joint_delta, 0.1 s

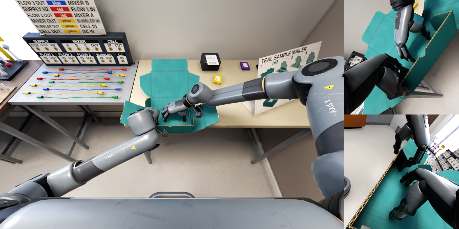R joints 80 45 -117 84 -21 23 92, 512 -13 877, 0 2 -100, 7 100 2, 85, tips 17 -6 123, 28 96 125, 6 95 123, -17 97 121. L joints 12 37 -53 125 -3 -83 47, 458 99 916, 5 20 -98, -97 24 0, 44, tips 16 -16 123, 27 -80 125, 6 -73 124, -15 -74 121. Torso joints 738. Base. Head 0 55. Camera 118 0 1482, 57 0 -82, 0 -100 0

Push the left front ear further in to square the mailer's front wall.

R471493512479505510476496t499504501i500500500m500501501r500500500 L507498506490510504495508t500504500i500499500m500494500r499495500 T499 B500500500 E501500
